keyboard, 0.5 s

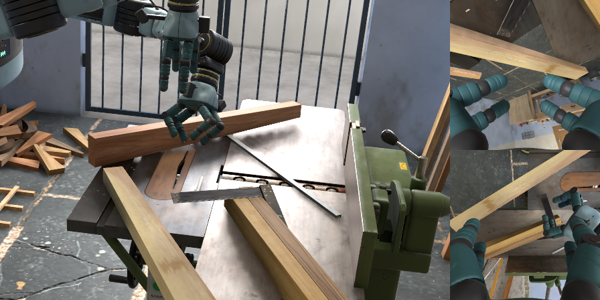R -56 453 1424, 0 100 0, 11 0 99, 112, tips 19 -66 131, 19 66 131, -19 66 131, -19 -66 131. L -35 628 1500, -19 83 -52, 78 -19 -59, 38, tips 19 28 112, 19 -27 112, -19 -27 112, -19 27 112. Camera 818, 3 39 92, 100 -8 0

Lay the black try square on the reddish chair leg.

L> a1 s2
